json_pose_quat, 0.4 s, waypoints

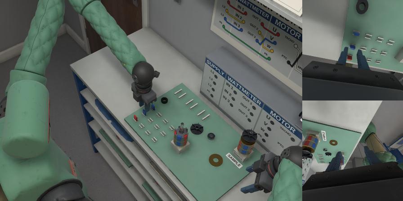R 618 -423 211, -27 37 -89, -81 -59 0, 68. L 543 106 71, 0 0 -100, 13 -99 0, 28. Camera 94 -678 1246, 33 53 -78, 85 -53 0
{"right": {"position": [0.618, -0.423, 0.211], "rotation": [0.105, -0.866, 0.442, 0.209], "gripper": 0.068}, "left": {"position": [0.543, 0.106, 0.071], "rotation": [0.002, 0.998, 0.064, 0.001], "gripper": 0.028}}

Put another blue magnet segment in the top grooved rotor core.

{"right": {"position": [0.619, -0.423, 0.211]}, "left": {"position": [0.544, 0.106, 0.046], "rotation": [-0.001, 0.999, 0.054, 0.001]}}
